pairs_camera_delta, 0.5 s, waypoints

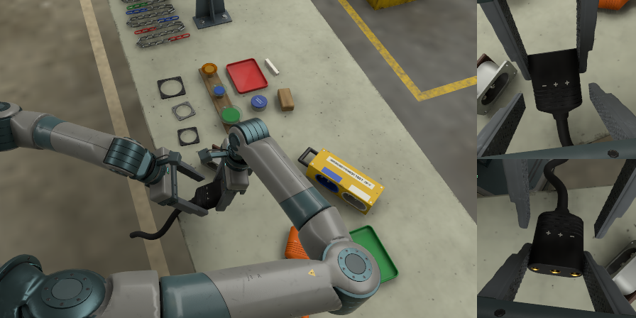R -50 91 1059, -28 53 80, -11 -84 53, 69. L -100 94 1055, 56 38 74, 12 84 -53, 92. Camera 1032, 2 -53 -84

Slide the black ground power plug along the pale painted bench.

R: position x=+45 y=+21 z=+34 rotation rx=-2.2 ry=-15.5 rz=+9.3 grip=-10 | L: position x=+46 y=+19 z=+29 rotation rx=+0.6 ry=+5.6 rz=-3.5
